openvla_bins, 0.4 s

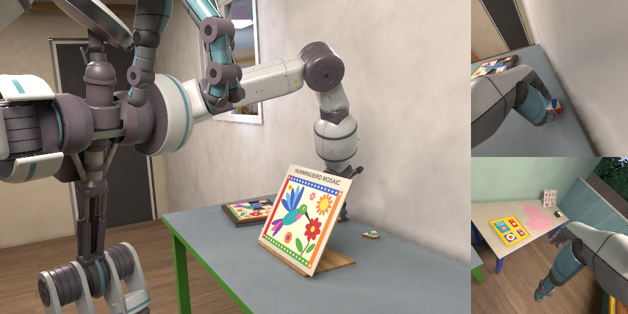R -61 -71 409, 7 98 16, 75 6 -66, 119, tips 21 -14 152, 30 130 154, 6 130 155. L 419 231 1589, 36 89 29, 42 12 -90, 16, tips 21 -32 153, 23 -84 155, 9 -54 93. Base. Camera 538, -6 -99 -16

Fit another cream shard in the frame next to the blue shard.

128 128 128 128 128 128 255 128 128 128 128 128 128 128 128 128 128 131 129 128 128 128 36 128 128 128 128 128 128 128 128 128 128 128 128
